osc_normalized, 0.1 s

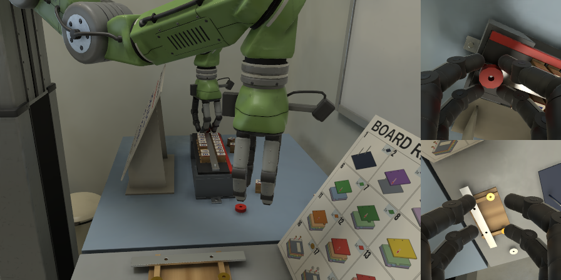R 377 -442 192, 0 0 -100, -34 -94 0, 28, tips 18 -22 147, 18 21 147, -18 22 147, -18 -22 147. L 360 114 93, 1 0 -100, 36 -93 0, 13, tips 18 15 146, 18 -14 147, -18 -15 147, -18 14 147. Base. Camera 259 -884 434, 11 93 -36, 99 -11 2

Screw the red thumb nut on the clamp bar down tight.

[0.000, 0.000, 0.000, 0.000, 0.000, 0.000, 0.56, 0.000, 0.000, 0.000, 0.000, 0.000, 0.000, 0.000, 0.000, 0.000, 0.000, 0.000, 0.000, 0.000, 0.000, 0.000, 0.000, 0.000, 0.000, 0.79, 0.000, 0.000, 0.000, 0.000, 0.000, 0.000, 0.000, 0.000, 0.000, 0.000, 0.000, 0.000, 0.000, 0.000, 0.000]
